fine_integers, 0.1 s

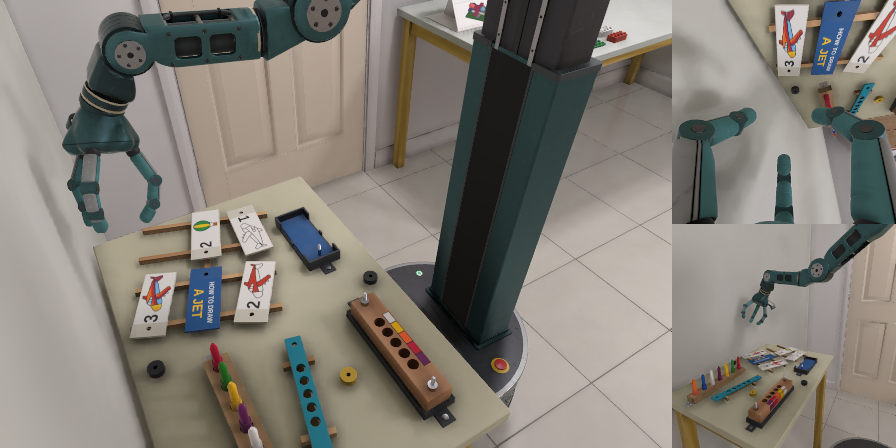R 695 32 210, 20 49 -85, -65 71 27, 74, tips 0 -45 153, 39 23 152, -39 23 152. Base. Camera 654 673 678, -34 -67 -66, -89 46 -1
69459,3197,20974,-8942,25617,5915,7401,0,-4545,15252,3926,2266,15238,-3908,2256,15240,0,0,0

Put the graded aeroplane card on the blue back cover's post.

69465,3196,19165,-8941,25617,5908,7426,0,-4569,15255,3974,2252,15243,-3956,2242,15244,14,0,-1
